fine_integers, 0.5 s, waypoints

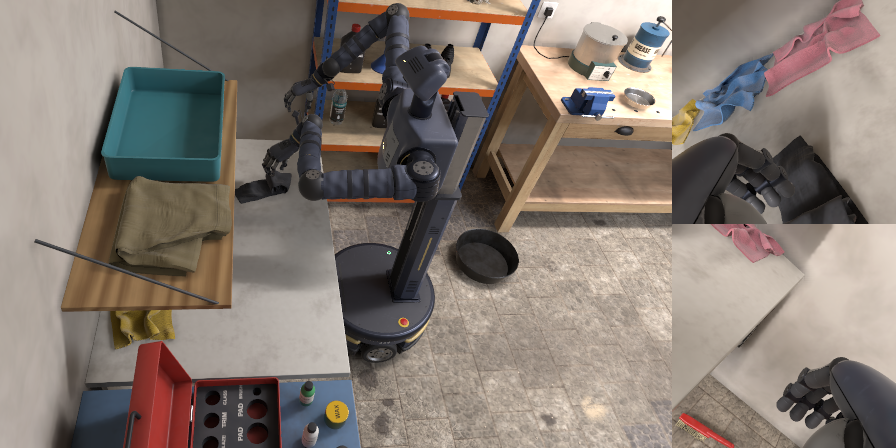R 395 -441 895, 9 1 -100, 99 10 9, 55, tips 15 12 124, 21 82 125, 4 82 125, -13 82 122, -27 84 109. L 496 -81 889, 7 1 -100, -95 -32 -8, 34, tips 15 -22 124, 21 -71 125, 4 -72 125, -13 -72 121, -28 -73 110. Base. Camera 598 1382 2204, -17 -66 -73, -99 10 13
39468,-44129,89464,20658,22869,1024,5499,1507,1173,12448,2074,8175,12534,388,8170,12544,-1251,8207,12163,-2745,8439,10932,49633,-8099,88923,-25045,18011,-807,3448,1505,-2208,12442,2084,-7147,12525,365,-7164,12522,-1270,-7172,12127,-2803,-7314,10957,0,0,0

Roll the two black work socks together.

39464,-44121,89483,20655,22867,1023,5497,1509,1190,12449,2081,8189,12557,392,8246,12548,-1271,8172,12155,-2723,8375,10923,48663,-8589,89145,-23030,18385,-2250,3462,1494,-2220,12441,2087,-7128,12521,406,-7200,12527,-1260,-7101,12200,-2798,-7333,10957,0,0,0
